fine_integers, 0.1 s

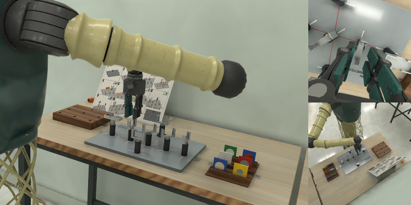R 601 -149 129, 0 -1 -100, -8 100 -1, 26. Base. Camera -590 -910 590, 84 47 -28, 51 -86 9
60134,-14889,12853,-1239,31349,-138,2575,0,0,0

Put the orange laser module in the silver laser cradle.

60144,-14911,13297,-1232,31374,-146,2575,1,-1,3
